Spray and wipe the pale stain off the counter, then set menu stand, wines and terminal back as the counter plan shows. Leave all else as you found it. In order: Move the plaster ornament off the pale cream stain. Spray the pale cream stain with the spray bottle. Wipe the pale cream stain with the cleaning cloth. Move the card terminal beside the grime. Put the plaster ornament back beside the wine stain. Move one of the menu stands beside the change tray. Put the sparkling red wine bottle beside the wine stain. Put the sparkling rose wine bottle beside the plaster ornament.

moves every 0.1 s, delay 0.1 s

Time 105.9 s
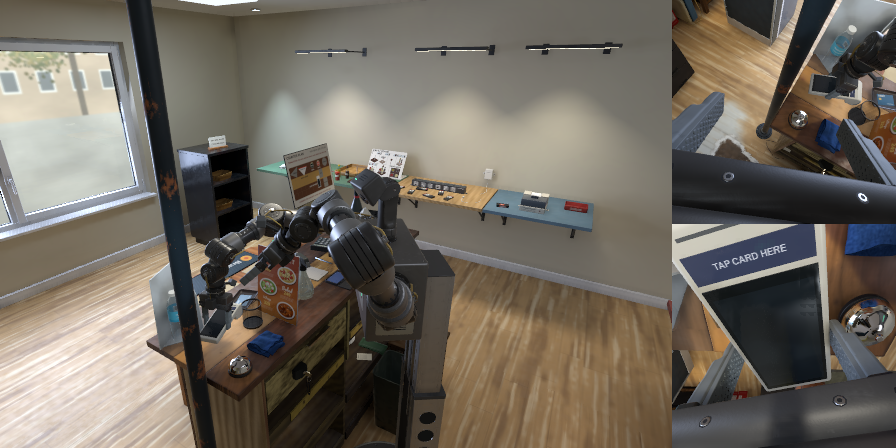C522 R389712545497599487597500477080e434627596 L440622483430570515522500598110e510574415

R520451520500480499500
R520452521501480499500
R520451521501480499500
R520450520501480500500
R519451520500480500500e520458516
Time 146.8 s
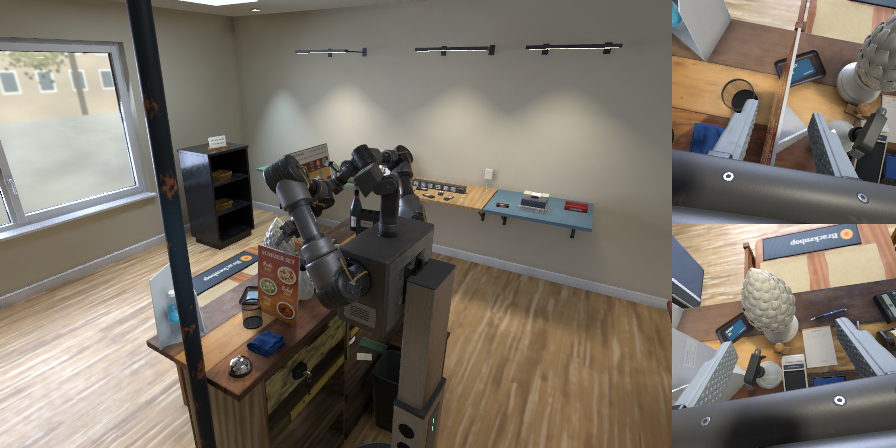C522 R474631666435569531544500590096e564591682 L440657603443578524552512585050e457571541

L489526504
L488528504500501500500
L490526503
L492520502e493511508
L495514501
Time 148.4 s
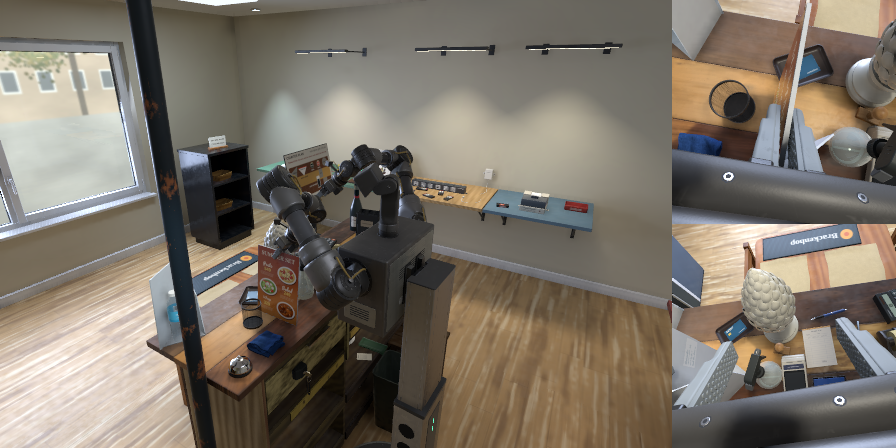C522 R474631666435569531544500590096e564591682 L433674606443578525553512584004e450581548

hold
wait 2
L500497500
L500494499
L500489499
L499484499
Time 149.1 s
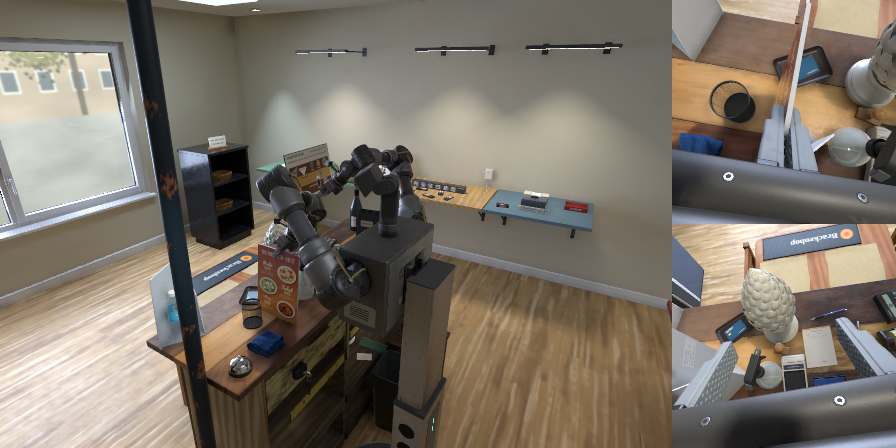C522 R474631666435569531544500590096e564591682 L433672606443578525553512584003e450580548

L497476501500503500500
L494470502501506500500
L489466502501509500500
L485464502501512500500
L481461504500516500500e487488460
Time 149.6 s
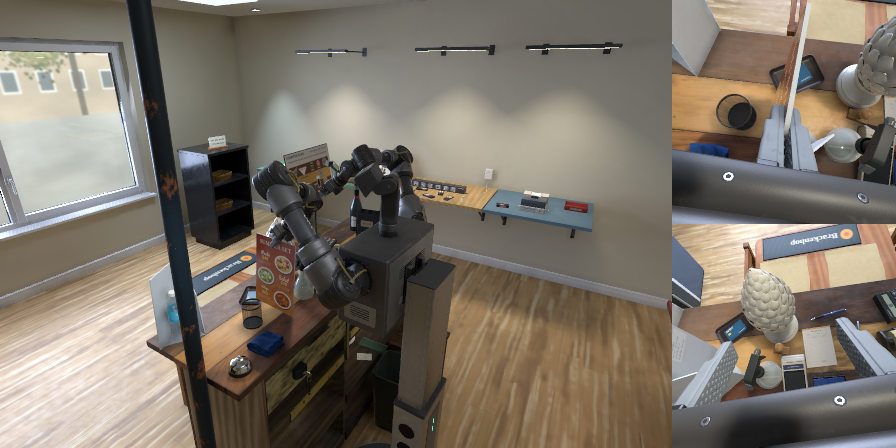C522 R474631666435569531544500590096e564591682 L430659606445578530560512579003e448575539

L479460505500518500500
L477459505501519501500
L477462505501520500500
L474467506501520500500
L470474506501520500500
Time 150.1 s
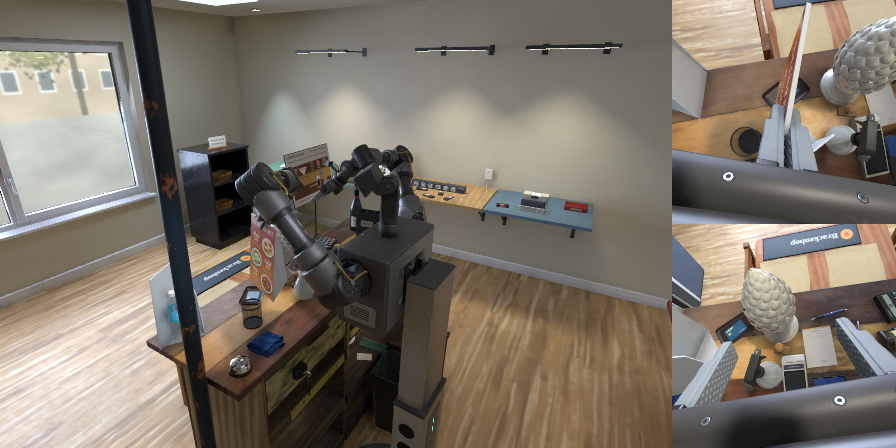C522 R474631666435569531544500590096e564591682 L420640609457578545581512557003e441572520

L466482507501520501500
L463488507501520500500
L460494507500520500500e481516490
L459498507501520500500
L459500507501520501500
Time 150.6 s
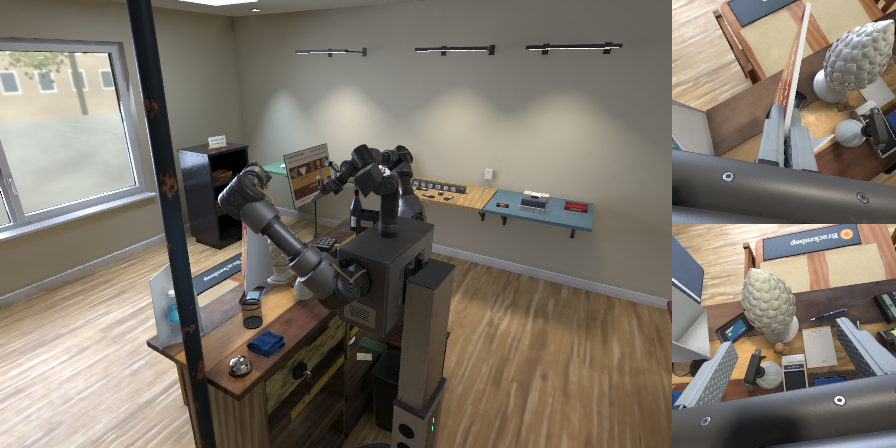C522 R474631666435569531544500590096e564591682 L402634612475578557596511527003e431578510

L460502506501520501500
L463506506500520501500
L466511506500520501500
L470518506500520500500
L473523505501519500500
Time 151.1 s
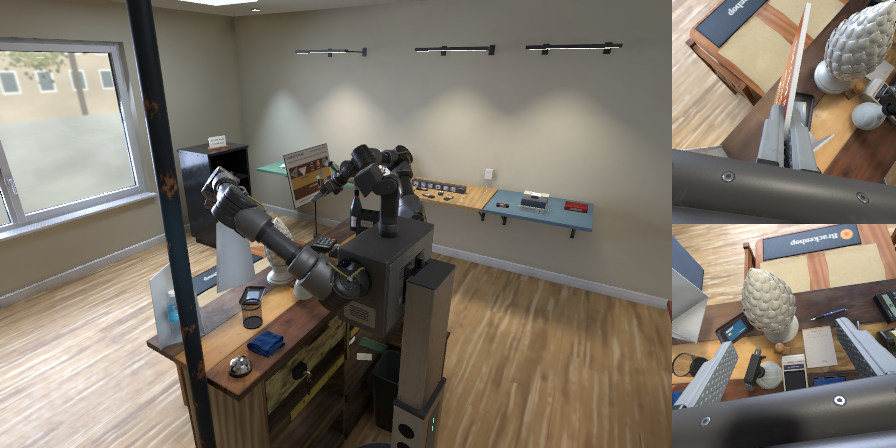C522 R474631666435569531544500590096e564591682 L384637615495578562599512493003e424587514

L476529504501519500500
L477532502501519501500
L479534502500519501500
L481534502500517501500
L485534502500515500500
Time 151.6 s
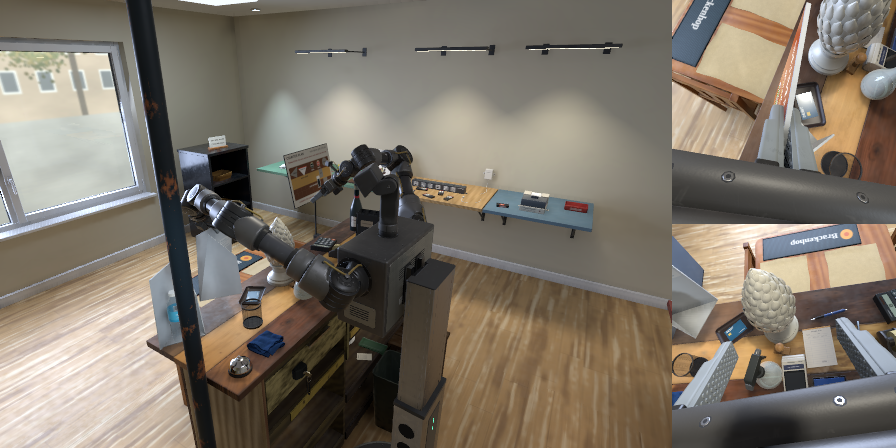C522 R474631666435569531544500590096e564591682 L372651616515578561591512461003e419602527

L489534502500512500500
L493529501500508500500
L496524500500504500500
L498516499
L500511499
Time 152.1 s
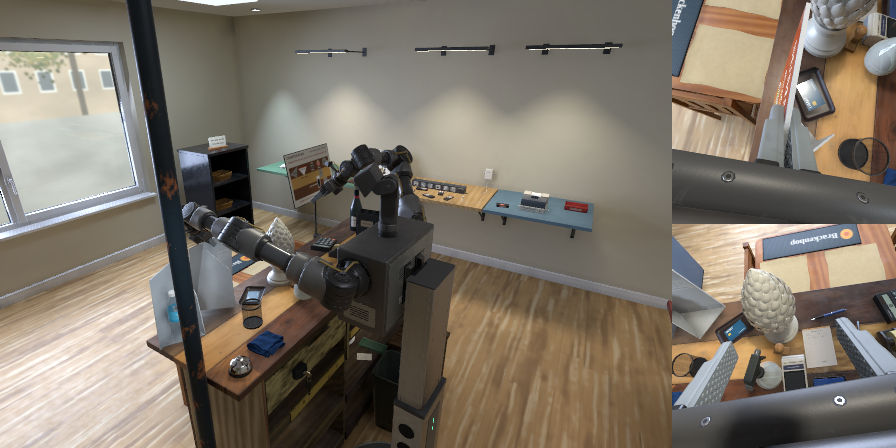C522 R474631666435569531544500590096e564591682 L368666617525578558584512448003e417620539

hold
hold
hold
L500502500
L501504500
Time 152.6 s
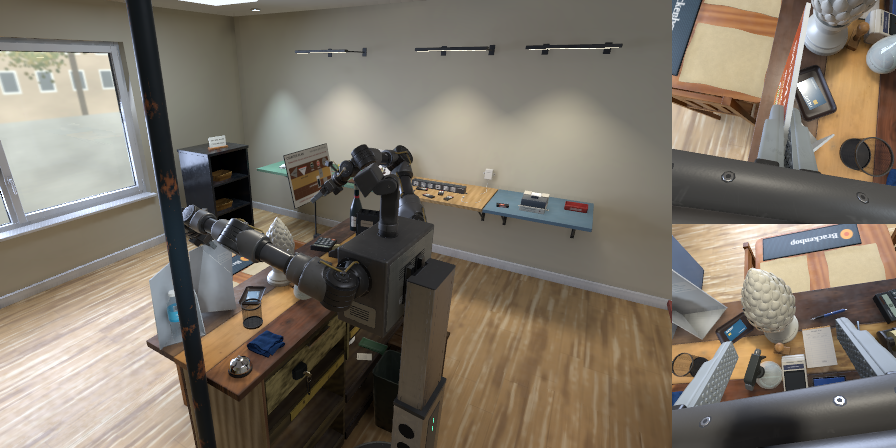C522 R474631666435569531544500590096e564591682 L368668617525578558584512448003e416622539

L502508500499501501500
L502509501
L503511501
L502511501
L501508500
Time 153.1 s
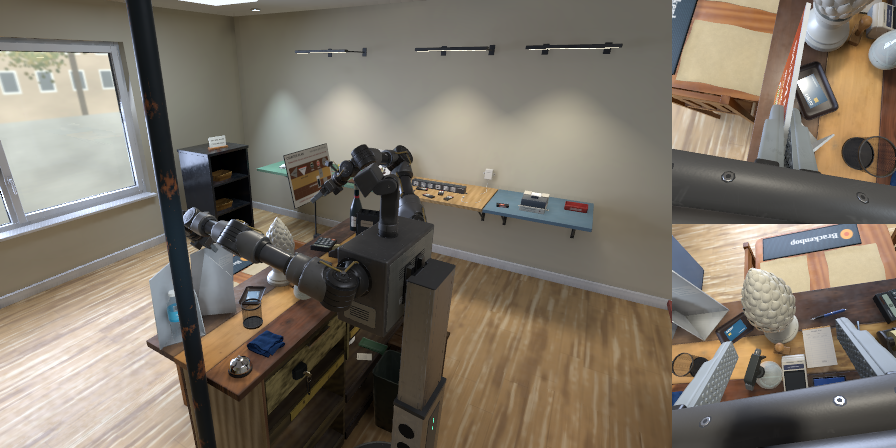C522 R474631666435569531544500590096e564591682 L369672617525579557584512447003e416623539

L500504500
L500501499
hold
hold
hold
L500502500500500499537
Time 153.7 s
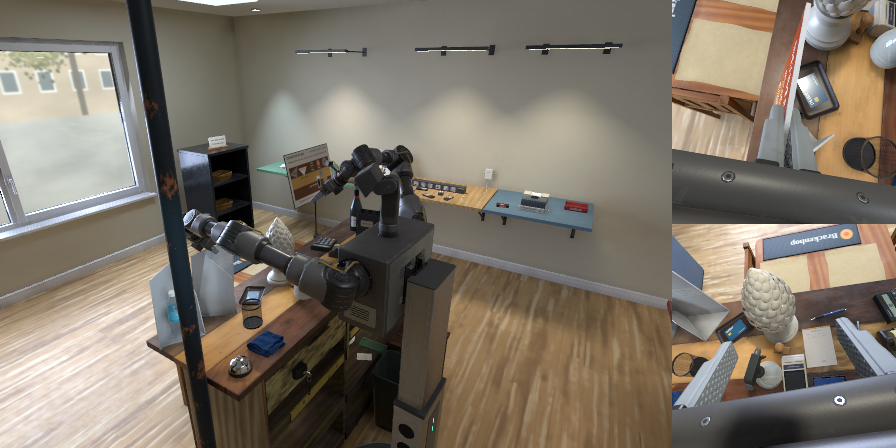C522 R474631666435569531544500590096e564591682 L369673617524579557584512447003e416623538

hold
hold
L500501500500500500500
hold
hold
hold
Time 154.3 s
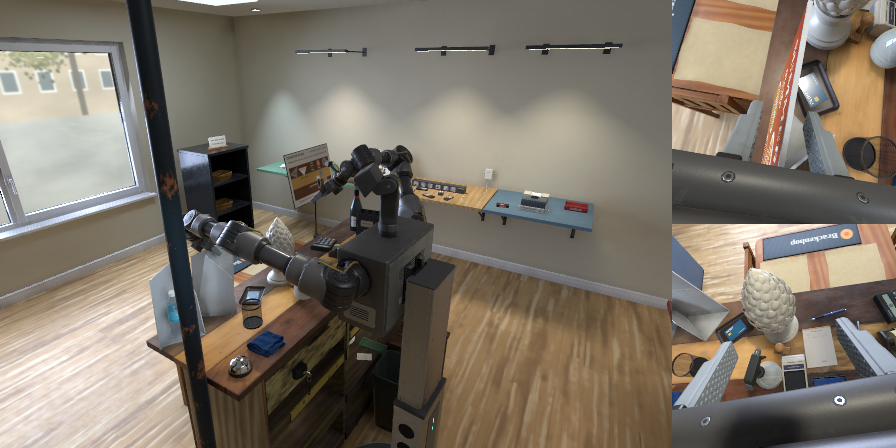C522 R474631666435569531544500590096e564591682 L369674617525579557584512447040e416623538

hold
hold
hold
L499495498
L499489496
L498479492
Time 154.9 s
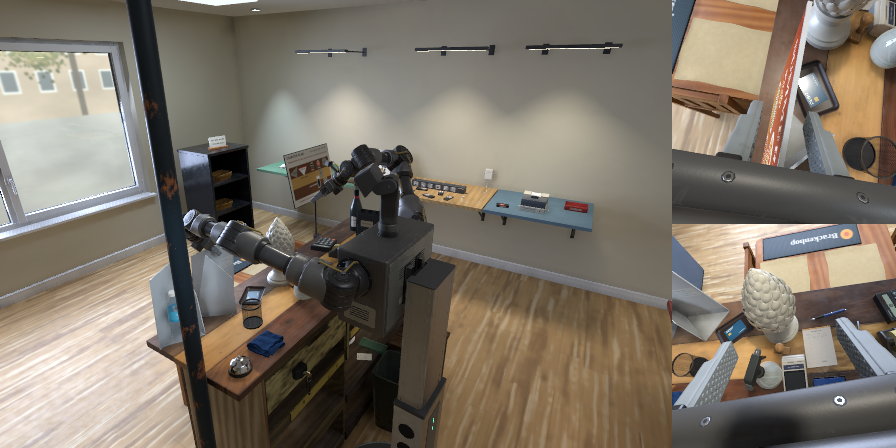C522 R474631666435569531544500590096e564591682 L369674617525579557584512447040e416623538

L498472488
L498466485500498500500
L499465483501496500500
L504470482501493499500
L509476481501489499500
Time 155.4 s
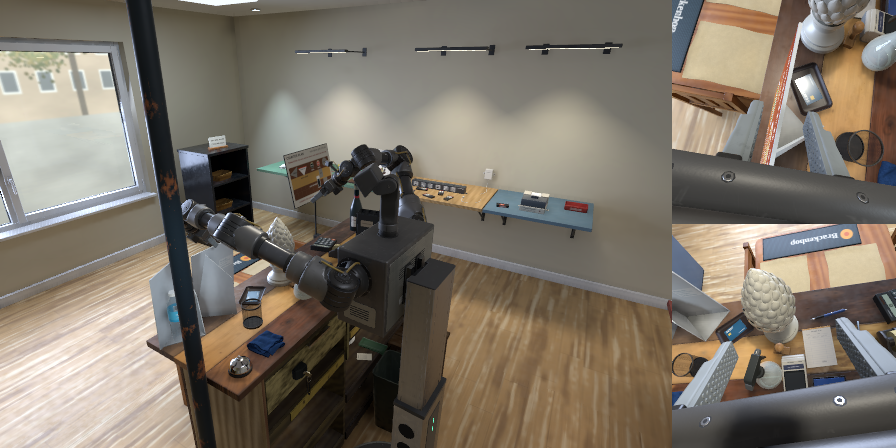C522 R474631666435569531544500590096e564591682 L368660612523578558585512449040e416613532

R500499499 L514481480502485499500
L518483477502482499500
L520485476502480498500
L520485476502480498500
L520486477503480498500
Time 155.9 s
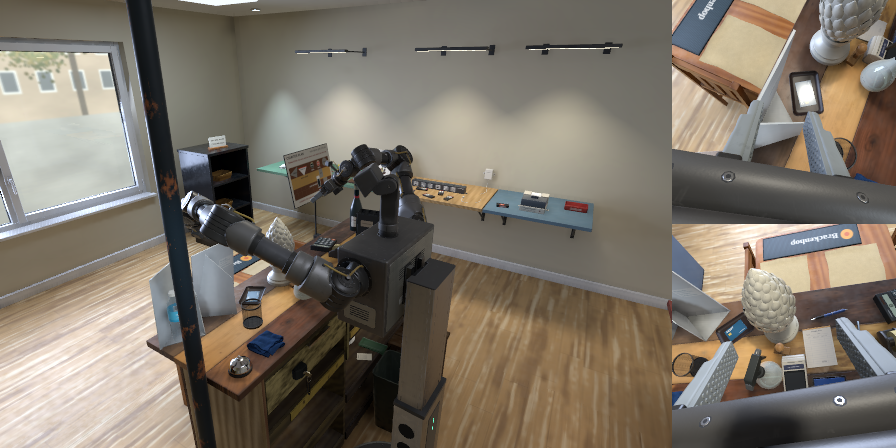C522 R474631666435569531543500590096e564591682 L375651601508576564596512473040e416598506

L520486477503480498500
L520486477502480498500
L519486476502480498500
L520486476502480498500
L520486476502480498500
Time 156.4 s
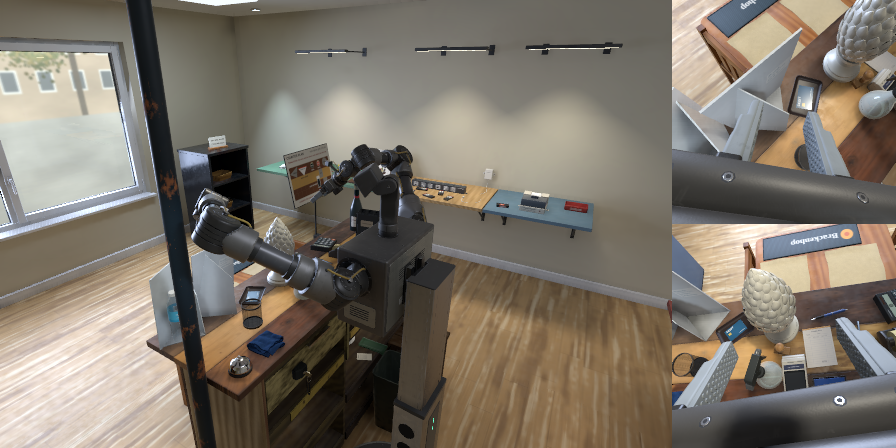C522 R474631666435569531543500590096e564591682 L384644590487573567599510508040e419592484

L520486476502480498500
L519486475502479498500
L519487475502479498500
L520486475502479498500
L520486475502480498500
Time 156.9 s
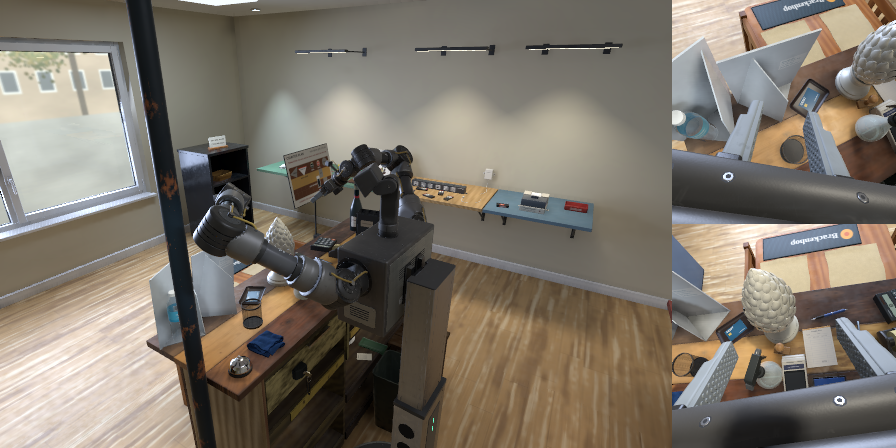C522 R474631666435569531544500590096e564591682 L394637578466571562590505542040e426587473

L520486475502480498500
L518488477502482498500e514486497
L516490481501484498500e512488500
L510493486501488499500e510490501
L506495491500492499500
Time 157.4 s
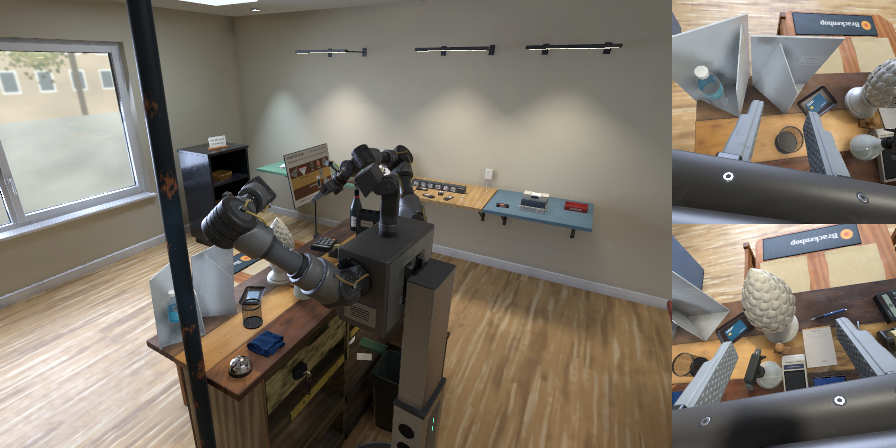C522 R474630666435569531544500590096e564591682 L403631566450569552573501569040e433580469

L503498496
hold
hold
hold
B499500498
B497500494
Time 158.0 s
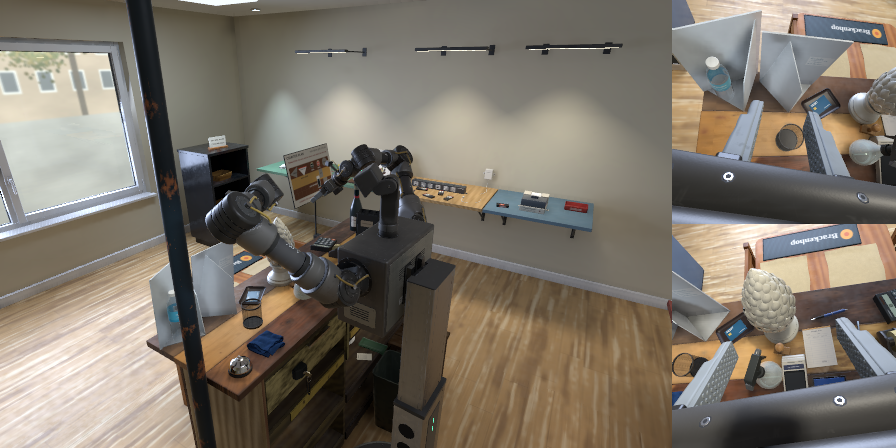C522 R474631666435569531544500590096e564591682 L405630564447570549568500574040e435577470

B494500487
B491500480
R503499500 B487500473
L503499500 B484500466
B481501460
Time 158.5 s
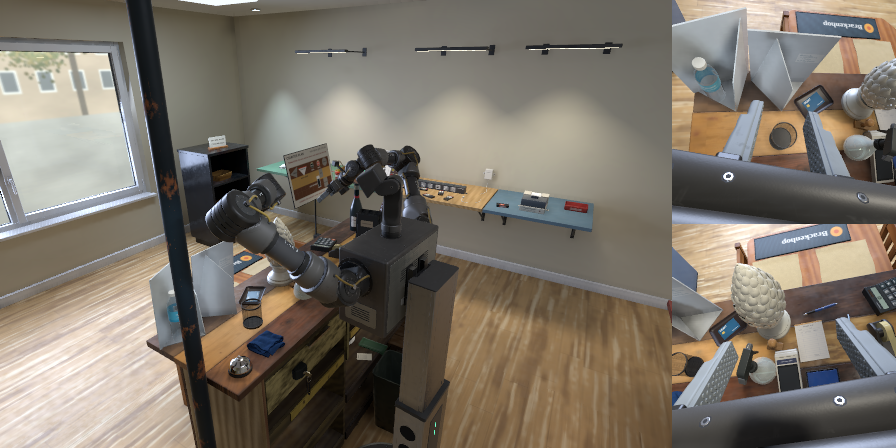C522 R483631668437570535548500588096e574591679 L409630569450570551571500570040e435577474

B478501453
R502500500 B474501448
L501499500 B472501443
B470502437
B467502431
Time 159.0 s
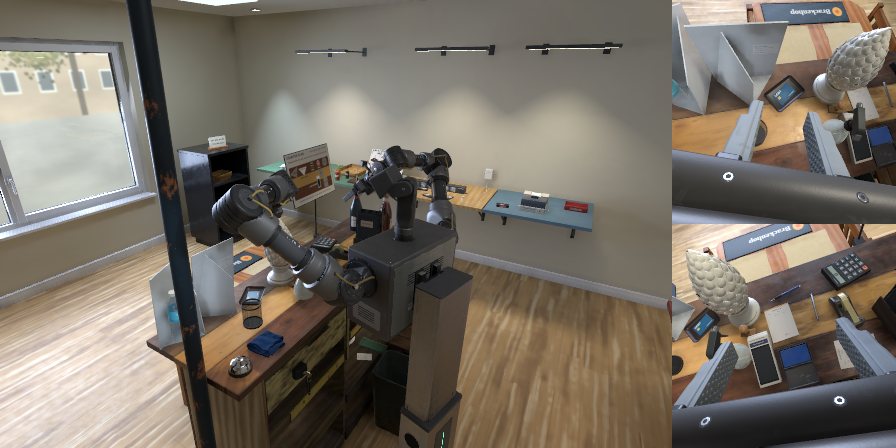C522 R516631670444569545562500578096e607591665 L425630586459570559582500557040e435577487

L501500500 B465502428
B463503424
R501499498 B462503420
B460503418
L501499498 B459503417
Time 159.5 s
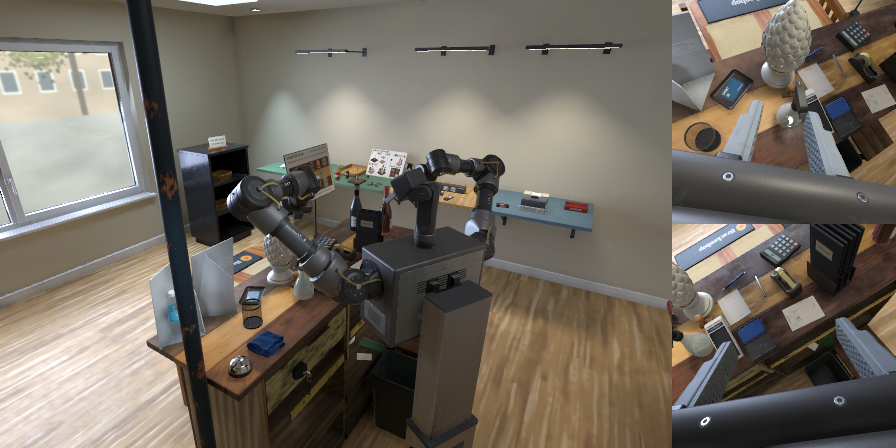C522 R566631662458569558581500559096e653591633 L456630605477570568595500533040e438577507

B459504415
B458504413
L499500500 B457504413
B457504415
B457504413
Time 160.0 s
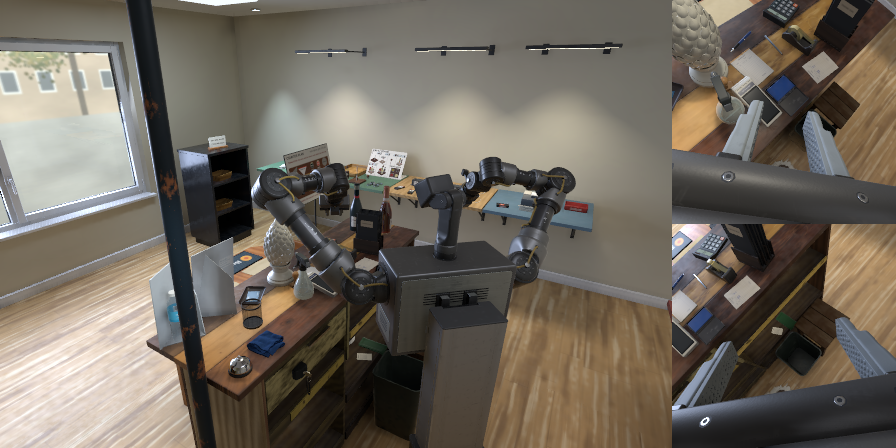C522 R619631636478569569595500531096e692591582 L497630616499570572600500502040e450577528

B459504416
B459504417
B460504419
B461503422
B462503424
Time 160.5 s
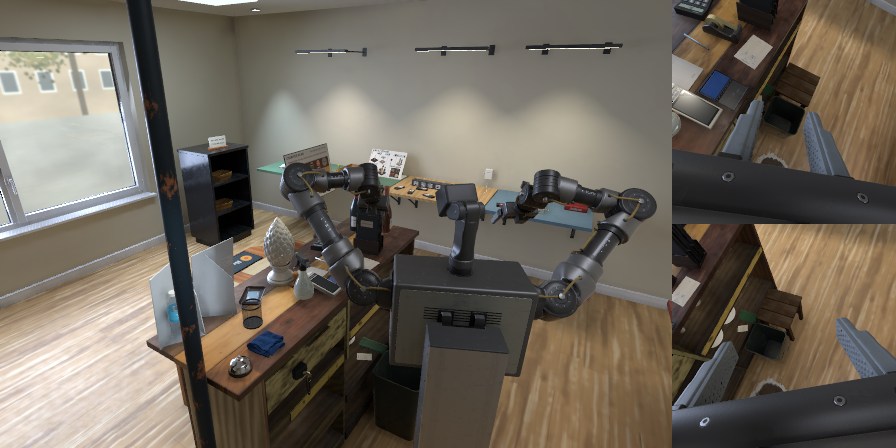C522 R661631594500569572600500499096e714591520 L540630613521570569596500471040e467577545

B464503427
B466503430
L499500500 B469503436
B471502442
B474502447
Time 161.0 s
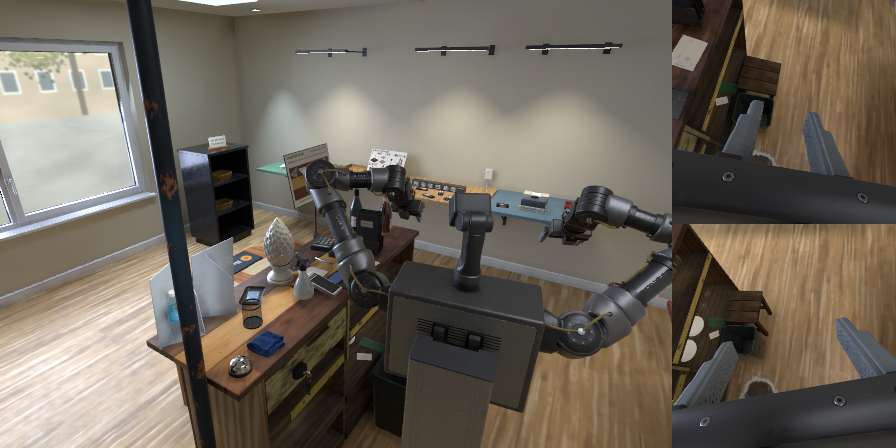C522 R685631549519569569596500473096e717591464 L573629600539570561584500446040e485577554

R498500503 L498501502 B476502451
B479502456
B482502464
B485501470
B488501476
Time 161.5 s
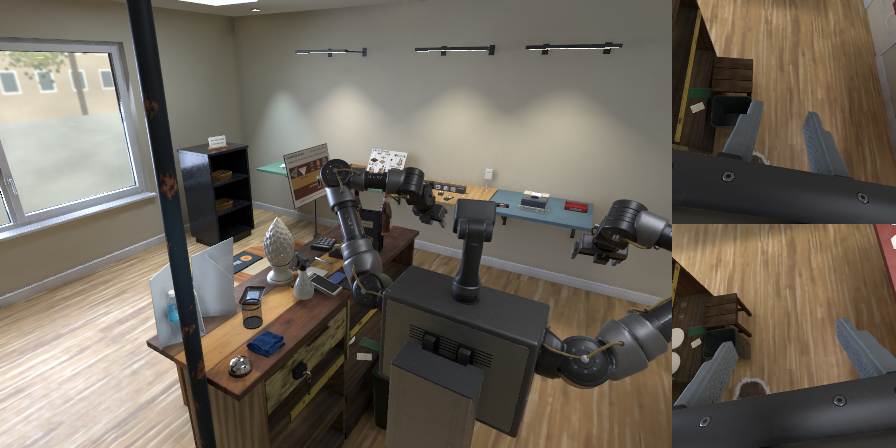C522 R694630519531569565590500457096e711591429 L592630588548570553574500433040e498577557

L499501502 B491501482
R499500503 B495501488
L499500502
B503501497
R501501502 B507501497
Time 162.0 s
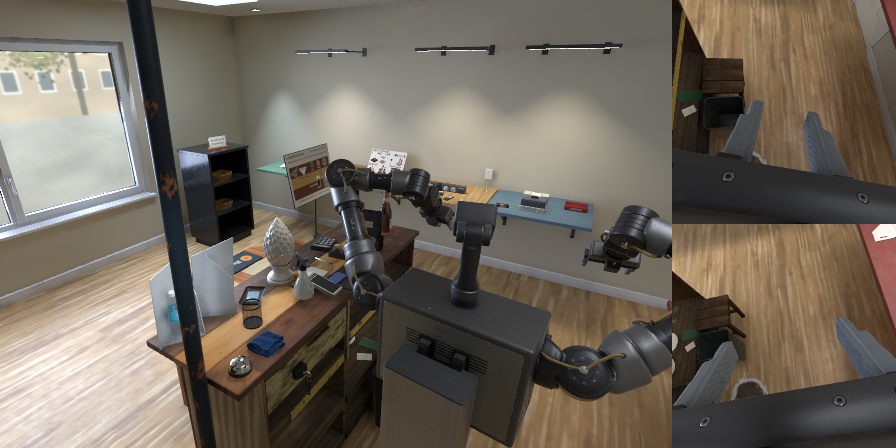C522 R695630509535569563588500452096e707591419 L597630583551569551570500429040e501577558

B511501496
L501501501 B515501494
B520501493
B525501492
B529500490
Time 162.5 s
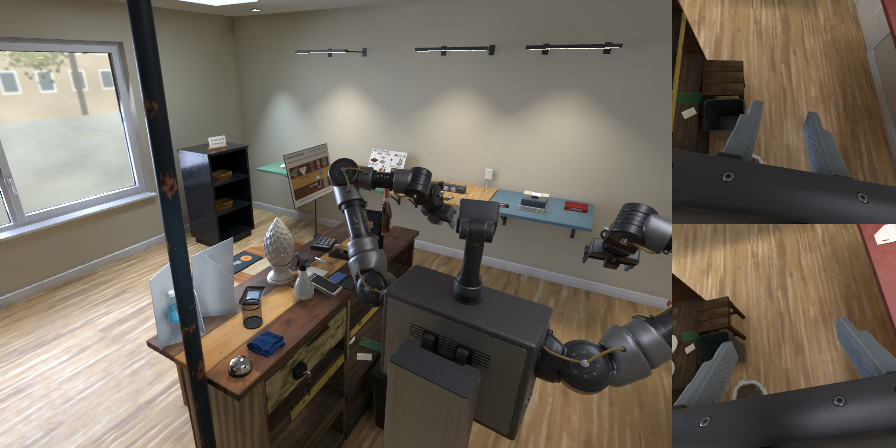C522 R698630515534569563588500453096e711591425 L600630588551569551571500429040e504577562

B533500488
B536500488
B541499488
B545499486
B548499488
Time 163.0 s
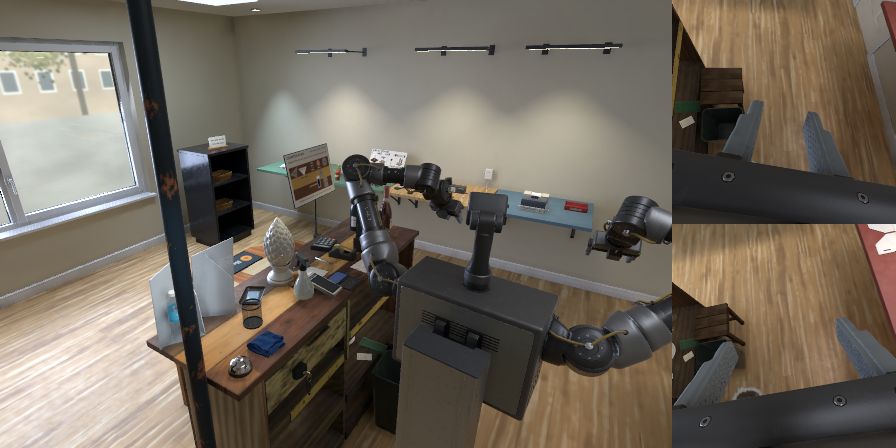C522 R710630528535569563588500452096e722591438 L611630603551570550570500429040e516577577

B551499489
B555498488
B559498489
B561498492
B564498493
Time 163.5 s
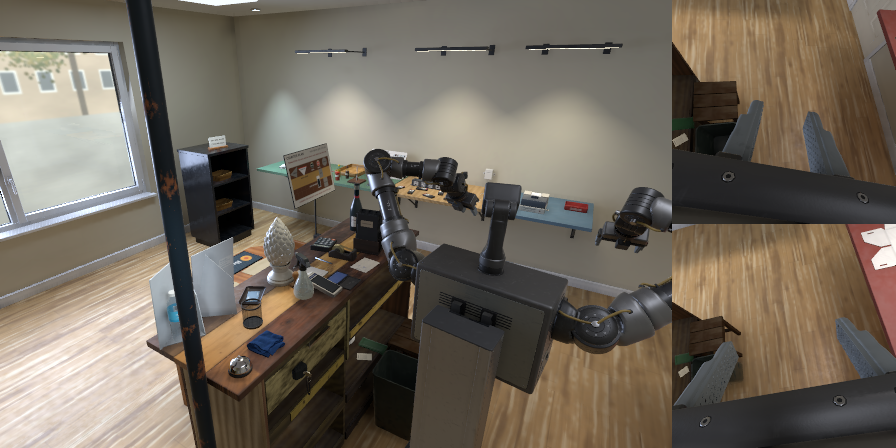C522 R728630546537569562586500449096e738591456 L632630623553570549568500427040e536577601

B566498493
B568498494
B571498495
B572498496
B574499497
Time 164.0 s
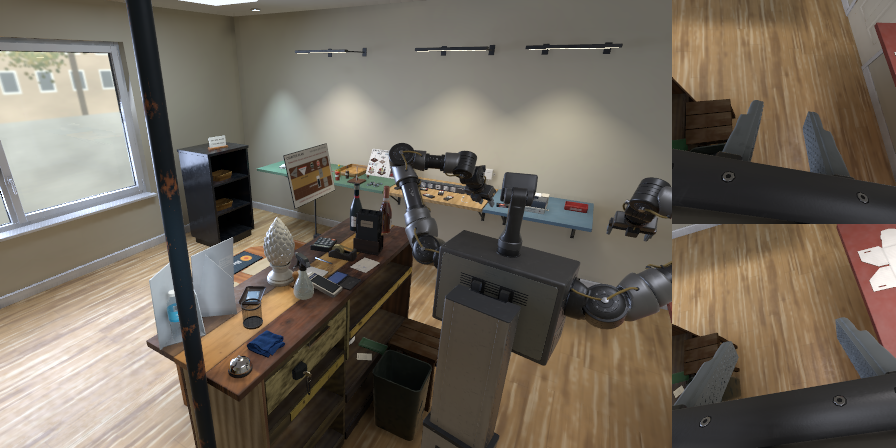C522 R753630569538569561585500447096e760591479 L659630649554570547566500425040e562577629

B575499497
B577499495
B577499494
B578499495
B579499495
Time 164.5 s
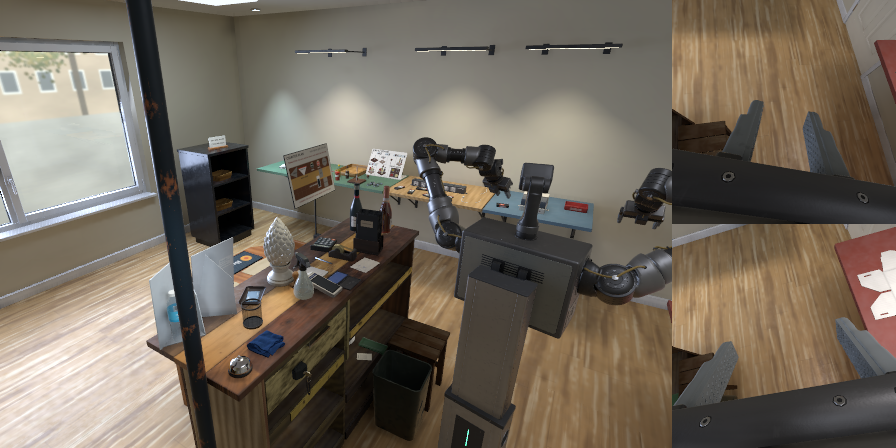C522 R780631597540569560584500445096e785591506 L688630679555570546564500423040e590577660

B579499495
B578499495
B579499494
B577499495
B576499495
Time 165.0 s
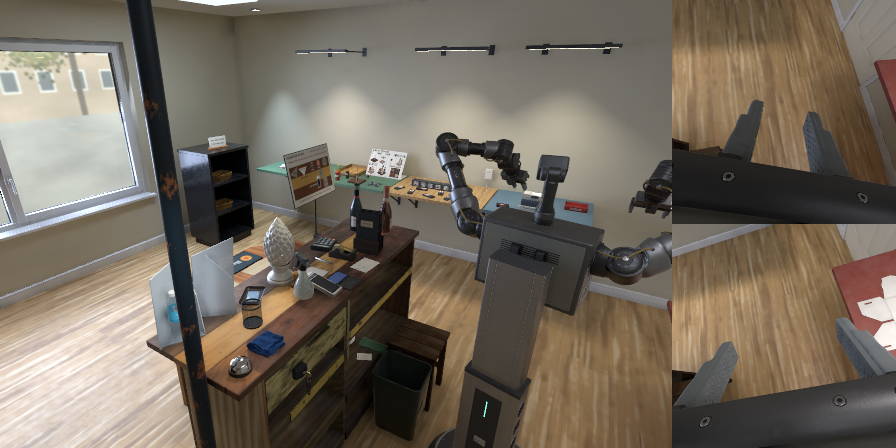C522 R809631624541569559582500443096e812591533 L719630708556570545562500422040e621577692

B575499495
B575499495
B573499495
B570499495
B567499496
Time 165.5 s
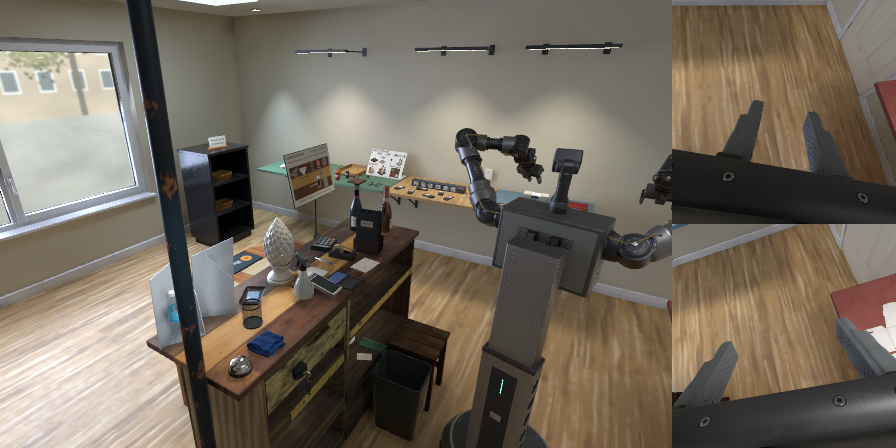C522 R838631649542569558581500441096e838591558 L749630735557570543560500420040e651577722

B566500497
B563500497
B560500496
B557500496
B555500497
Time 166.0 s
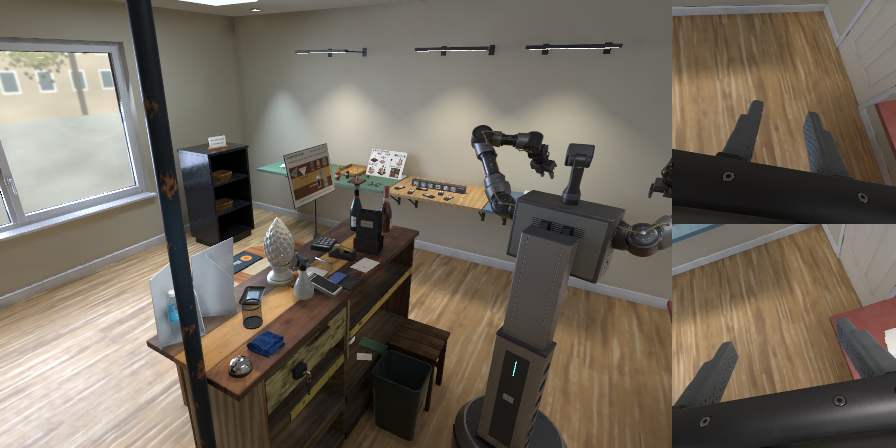C522 R863631671543569557580500440096e861591579 L776630759558570542559500419040e678577747

B551500496
B547500496
B543500496
B539500497
B536500497
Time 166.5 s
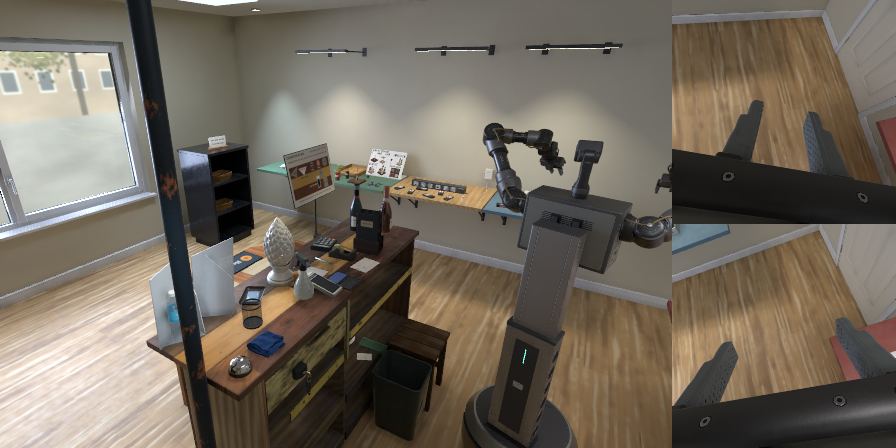C522 R882631687544570557579500439096e879591596 L797630776558570541558500418040e698577766

B531500497
B527500497
B523500498
B518500499
B514500498
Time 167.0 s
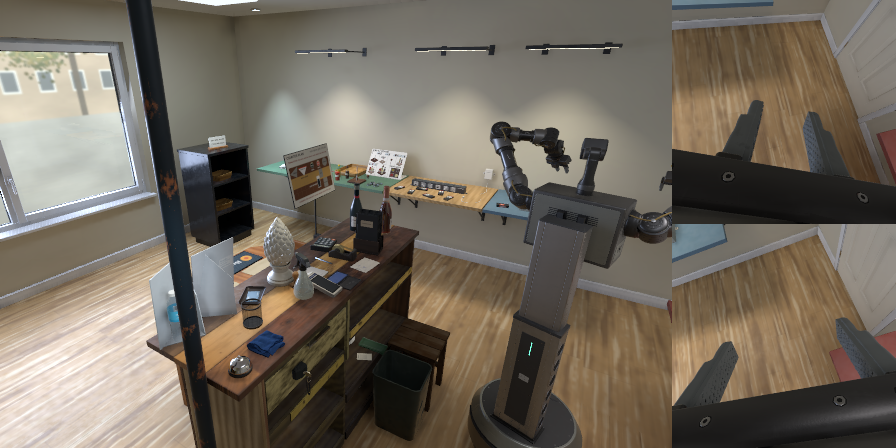C522 R894631697545569556578500438096e891591606 L810630787559570541557500418040e711577777

B510500498
hold
B502500500
B504500504
B509500511
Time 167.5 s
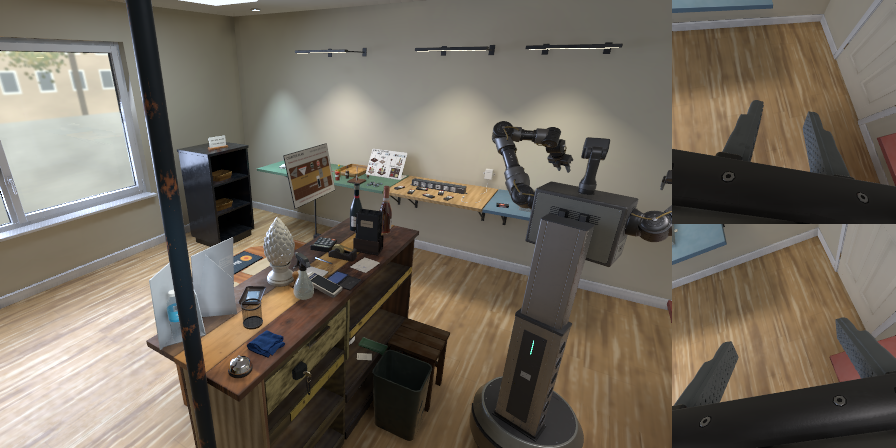C522 R898631700545569556578500438096e894591609 L813630790559570541557500418040e714577780

B514500519
B519500527
R502502505 B523501534
L500501503 B528501540
B532501544
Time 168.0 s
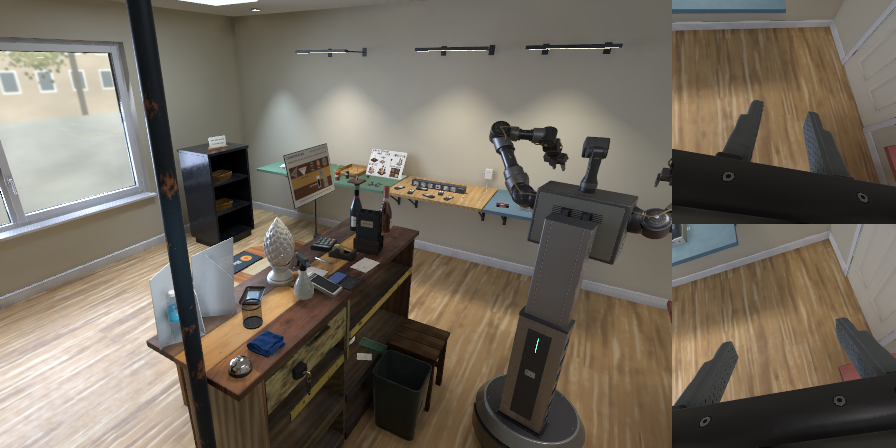C522 R899631715540569560583500444096e902591624 L808630798556570545563500422040e710577782

B536502550
B540502557
R500500502 L500501502500499500500 B544503561
B547503564
B551503570
